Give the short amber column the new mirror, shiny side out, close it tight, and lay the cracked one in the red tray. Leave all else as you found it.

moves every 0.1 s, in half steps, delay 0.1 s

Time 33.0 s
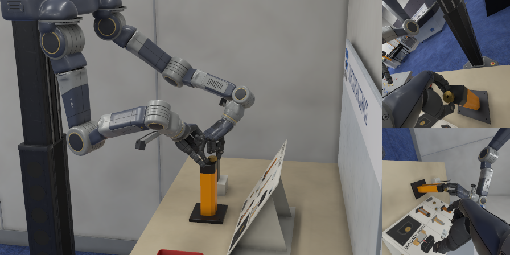C516 R504637639565576503495500600059t515496624i516597626m506543574r490540566l479539559e416624648 L515660703500600500591500542033t516477624i524430626m507429626r490460566l479461559e484594757

Lt499495500i500506500m500506500
hold
Lt499500500i500506500m500506500
Lt500501500i499506500m500506500
Li499506500m500502500
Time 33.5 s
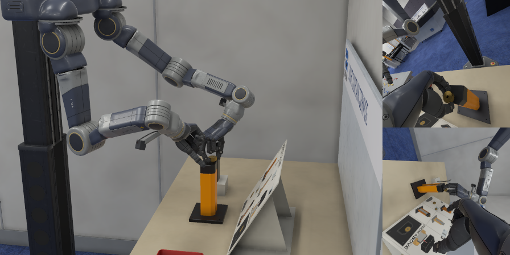C516 R504637639565576503495500600059t515496624i516597626m506543574r490540566l479539559e416624648 L515660703500600500591500542026t515477625i524436626m507435626r490460566l479461559e484594757

Lt501494499i499502499m500502499
Lt501486497i499504498m499504497r500499498l500499498
Lt501481496i499506498m499506497r500500497l501500497
L498498500500492500500t501486497i499505498l501500497
L498498500500478500500t500487497i499506498r500500497l501499497
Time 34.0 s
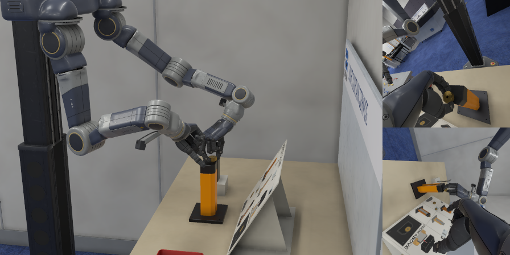C516 R504637639565576503495500600059t515496624i516597626m506543574r490540566l479539559e416624648 L515660703500600500590500543023t515474624i524437626m506436625r490460564l479461557e484594757

L496498501500452500500i499507498r500500497l501500498
L496498501500422498500l500500498e455546567
L498498500500404498500r500500497l500500498
L499500502500396500500
L499500502500394500500t503487497m500507498r500499497l500499498
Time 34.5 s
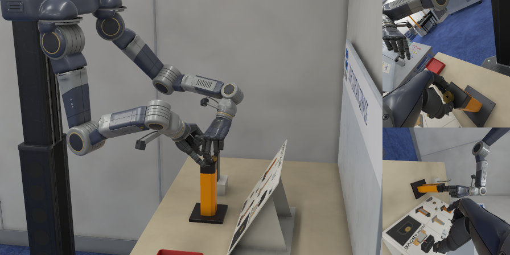C516 R504637639565576504495500600059t515496624i516597626m506543574r490540566l479539559e416624648 L515660703500600500547500588023t513474624i524437626m506436625r490460560l479460554e474604770

L498500500500394500500t504486497i499507498m500508497l500499498
L496500501500392500500t504484496i499508497m500510496r500499498
L496500501502392500500t504483495i498509497l500499499
L496500501502394500500i498509497r500499499
L496500501502398500500l500499499
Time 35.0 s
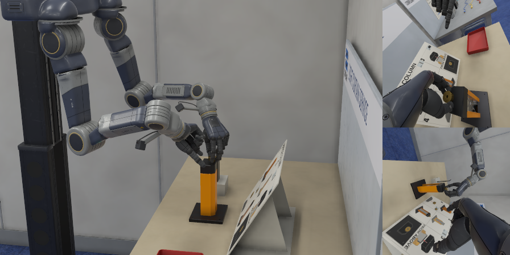C516 R504637639565576504495500600059t515496624i516597626m506543574r490540566l479539559e417624648 L516660703500600500450500587022t513473624i524437625m506436626r490459557l478459551e446620773

L496498501502398500500t504484496r499499499
L494500501502398500500e470510456
L494500501502400500500e495504456
L494500501502402501500
L494500501502400501500
